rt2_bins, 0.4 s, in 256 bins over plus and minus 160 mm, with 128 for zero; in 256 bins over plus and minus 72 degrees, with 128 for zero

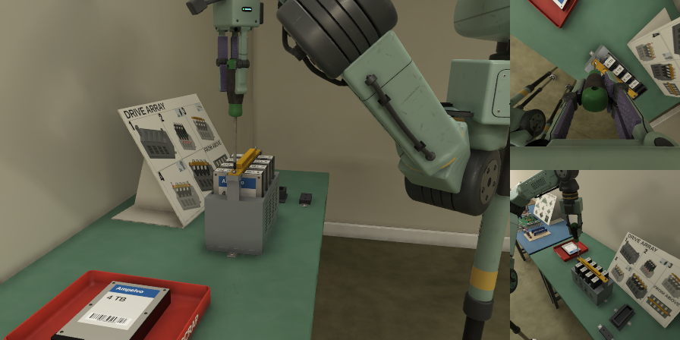R 592 -61 337, 1 -3 -100, 64 -77 3, 31. Base. Camera 406 682 385, 19 -95 -27, -98 -20 1

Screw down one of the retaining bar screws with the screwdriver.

0 129 128 126 128 130 197 253 128 128 128
